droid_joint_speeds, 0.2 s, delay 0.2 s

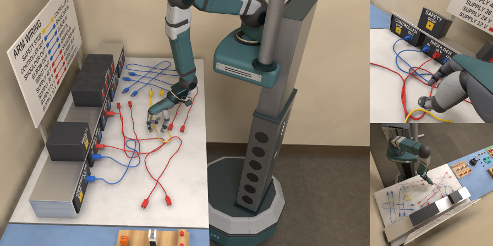R joints -57 63 129 -60 25, 276 388 874, -8 33 -94, 78 60 14, 17, tips 15 24 124, 15 70 126, 7 43 74. Torso joints 798. Base. Camera -320 1226 1814, 36 -66 -66, -87 -49 1

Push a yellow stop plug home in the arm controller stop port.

[0.48, -0.09, 0.08, 0.14, -0.51, 0.82, 0.000, 0.000, 0.000, 0.000, 0.000, 0.000, 0.000, 0.000, 0.000, 0.000, 0.000, 0.000, 0.00]
